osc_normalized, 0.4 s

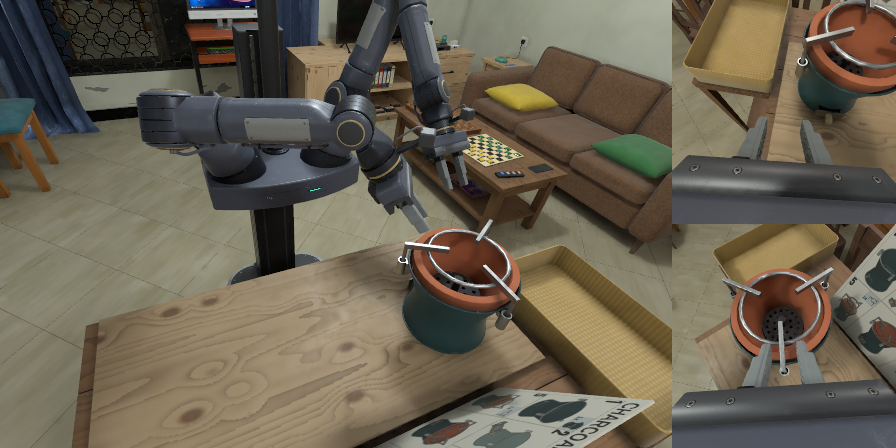R 600 109 1118, 32 54 -78, 86 -50 1, 30. L 443 331 1052, 67 6 -74, 8 -100 0, 40. Base. Camera 999 -257 1526, -69 33 -64, 39 92 5

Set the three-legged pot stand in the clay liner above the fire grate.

[-0.227, -0.320, 0.132, 0.000, 0.000, 0.000, 0.46, -0.001, -0.005, 0.002, 0.000, 0.000, 0.000, 0.27, 0.000, 0.000, 0.000]
